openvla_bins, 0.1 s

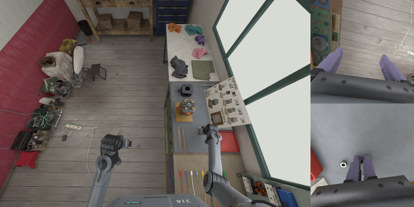R 417 274 954, 0 40 91, -100 -1 0, 12. L -203 266 669, 0 40 92, -100 2 -1, 94. Base. Head -2 66. Camera 1008, 0 -40 -92

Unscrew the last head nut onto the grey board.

128 128 128 128 128 128 71 128 128 128 128 128 128 255 128 128 128 128 128
